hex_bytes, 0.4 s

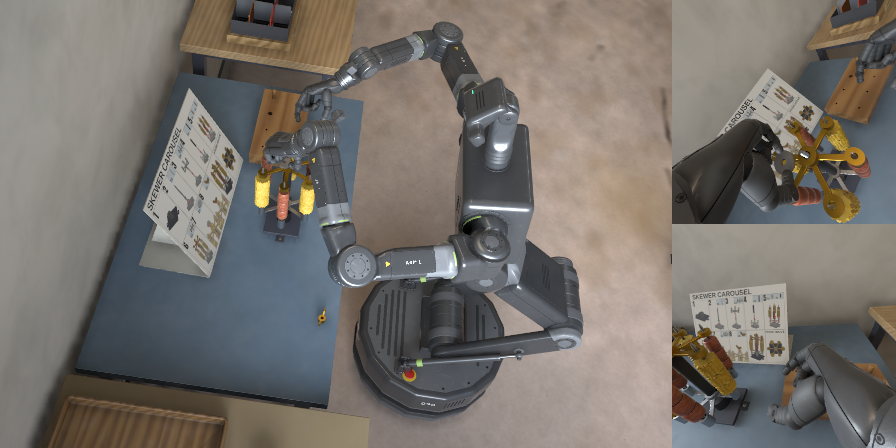R 87 1435 1378, -20 72 -67, -96 0 28, 31, tips 14 15 124, 15 78 126, 7 44 74, -10 40 66, -22 39 59. L 20 1350 1138, 0 100 -1, 81 0 -59, 16, tips 17 -25 107, 17 -67 108, 6 -45 62, -10 -42 56, -22 -42 51. Base. Camera 1626, 9 81 58, 99 -11 0

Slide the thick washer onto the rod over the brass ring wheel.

7FD8007FE800800800AC18008008008008008008008008008008008008008008008DE7D680D800800800FE7800800800800800800800800800800800800800800800800800800
